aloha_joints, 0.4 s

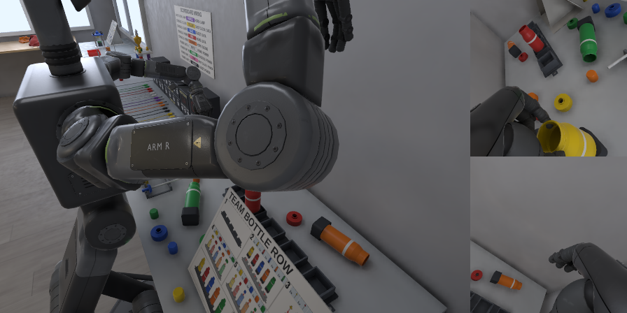R joints 120 57 -59 103 -88 115 -135, 367 -290 631, 0 0 -100, 100 0 0, 96, tips 15 -12 123, 21 106 124, 4 106 125, -13 107 122, -28 104 102. L joints 71 69 -86 80 124 -70 -89, 418 383 173, 0 0 -100, -4 100 0, 20, tips 15 -21 124, 16 -66 125, 6 -45 63, -10 -43 56, -22 -42 51. Torso joints 392. Base. Camera 33 -664 732, 39 73 -56, 88 -48 -1
[1.233, 1.207, -1.501, 1.390, 2.170, -1.229, -1.553, 0.21, 0.015, -0.021, 0.124, 0.016, -0.066, 0.125, 0.006, -0.045, 0.063, -0.010, -0.043, 0.056, -0.022, -0.042, 0.051, 2.098, 0.989, -1.036, 1.790, -1.539, 2.006, -2.350, 1.00, 0.015, -0.012, 0.123, 0.021, 0.106, 0.124, 0.004, 0.106, 0.125, -0.013, 0.107, 0.122, -0.028, 0.104, 0.102, 0.392, 0.000, 0.000, 0.000]

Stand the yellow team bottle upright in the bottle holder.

[1.347, 1.161, -1.532, 1.607, 2.112, -1.180, -1.319, 0.05, 0.016, -0.043, 0.119, 0.018, -0.047, 0.119, 0.006, -0.045, 0.063, -0.010, -0.042, 0.056, -0.021, -0.041, 0.051, 2.099, 0.988, -1.036, 1.787, -1.539, 2.007, -2.352, 1.00, 0.015, -0.012, 0.123, 0.021, 0.106, 0.124, 0.004, 0.106, 0.125, -0.013, 0.107, 0.122, -0.028, 0.104, 0.102, 0.391, 0.000, 0.000, 0.000]
